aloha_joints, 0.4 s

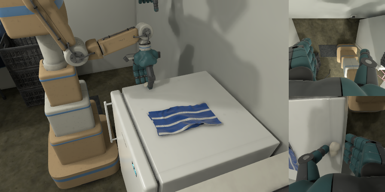R joints 12 -5 91 -18 -102 -90, 444 -260 17, 1 -20 -98, 0 98 -20, 52, tips 0 -40 180, 43 38 183, 14 38 183, -14 38 183, -43 38 183. L joints 53 18 62 21 -113 98, 646 244 258, 1 0 -100, 1 -100 0, 156, tips 0 97 180, 43 -93 183, 14 -93 183, -14 -93 183, -43 -93 183. Torso joints 685. Camera 140 -1075 667, 25 71 -65, 94 -33 0
[0.925, 0.319, 1.084, 0.362, -1.981, 1.716, 1.00, 0.000, 0.097, 0.180, 0.043, -0.093, 0.183, 0.014, -0.093, 0.183, -0.014, -0.093, 0.183, -0.043, -0.093, 0.183, 0.201, -0.094, 1.595, -0.314, -1.787, -1.564, 0.33, 0.000, -0.040, 0.180, 0.043, 0.038, 0.183, 0.014, 0.038, 0.183, -0.014, 0.038, 0.183, -0.043, 0.038, 0.183, 0.685]

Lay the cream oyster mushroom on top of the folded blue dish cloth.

[0.925, 0.319, 1.083, 0.362, -1.981, 1.716, 1.00, 0.000, 0.097, 0.180, 0.043, -0.093, 0.183, 0.014, -0.093, 0.183, -0.014, -0.093, 0.183, -0.043, -0.093, 0.183, 0.202, -0.098, 1.591, -0.311, -1.786, -1.563, 0.28, 0.000, -0.035, 0.179, 0.043, 0.035, 0.183, 0.014, 0.035, 0.183, -0.014, 0.035, 0.183, -0.043, 0.035, 0.183, 0.685]
